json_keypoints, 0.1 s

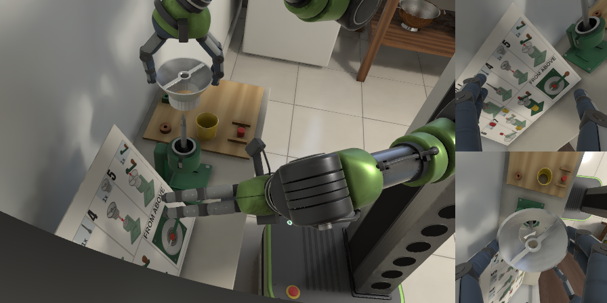R 521 93 318, 0 -1 -100, -98 -19 0, 93, tips 0 -54 145, 12 56 147, -12 56 147. L 463 298 228, 79 -19 -58, -58 -53 -62, 126, tips 0 75 145, 12 -74 147, -12 -74 147. Base. Camera 444 651 782, -2 -64 -77, -100 -6 7
{"right": {"points": [521.0, 93.8, 438.3, 576.4, 103.1, 318.1, 465.2, 82.0, 318.5], "thumb": [0.0, -54.2, 145.5], "index": [11.5, 55.8, 146.6], "middle": [-11.5, 56.4, 146.6]}, "left": {"points": [367.9, 320.8, 297.8, 420.6, 259.9, 182.6, 505.4, 336.7, 273.5], "thumb": [0.0, 75.2, 145.4], "index": [11.5, -74.1, 146.5], "middle": [-11.5, -74.1, 146.5]}, "base": [0.0, 0.0, 0.000]}

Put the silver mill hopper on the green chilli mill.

{"right": {"points": [520.7, 100.3, 414.5, 566.8, 117.4, 294.5, 474.6, 83.5, 294.5], "thumb": [0.0, -41.1, 145.9], "index": [11.5, 45.0, 147.1], "middle": [-11.5, 45.7, 147.1]}, "left": {"points": [367.9, 320.3, 297.9, 420.6, 259.7, 182.6, 505.3, 336.3, 273.7]}, "base": [0.0, 0.1, 0.000]}
